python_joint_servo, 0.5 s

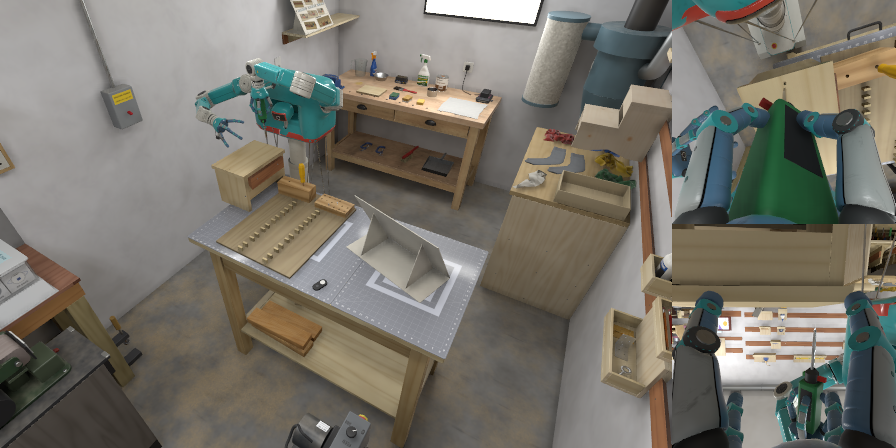R joints 20 66 -26 126 127 -48 -107, 332 -151 1227, -1 96 -29, -72 20 67, 126, tips 0 -73 123, 73 0 123, 0 73 124, -73 0 123. L joints 116 33 -68 108 122 -91 41, 272 2 1358, -2 1 -100, -48 88 2, 36, tips 0 24 122, 25 0 122, 0 -25 122, -24 0 121. Torso joints 653. Base. Camera 1641 1237 2123, -67 -39 -63, -51 86 0
right.servo_j([0.355, 1.156, -0.453, 2.200, 2.223, -0.832, -1.861])
right.gripper.move(0.126)
right.move_thumb(0.000, -0.073, 0.123)
right.move_index(0.073, 0.000, 0.123)
right.move_middle(0.000, 0.073, 0.124)
right.move_ring(-0.073, 0.000, 0.123)
left.servo_j([2.021, 0.572, -1.183, 1.881, 2.125, -1.585, 0.714])
left.gripper.move(0.036)
left.move_thumb(0.000, 0.024, 0.122)
left.move_index(0.025, 0.000, 0.122)
left.move_middle(0.000, -0.025, 0.122)
left.move_ring(-0.024, 0.000, 0.121)
torso.move(0.653)
base.move(0.000, 0.000, 0.000)

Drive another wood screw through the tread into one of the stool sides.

right.move_ring(-0.072, 0.000, 0.124)
left.servo_j([1.983, 0.566, -1.208, 1.936, 2.078, -1.539, 0.744])
left.gripper.move(0.021)
left.move_thumb(0.000, -0.006, 0.102)
left.move_index(-0.015, 0.000, 0.090)
left.move_middle(0.002, 0.016, 0.091)
left.move_ring(0.016, 0.000, 0.092)
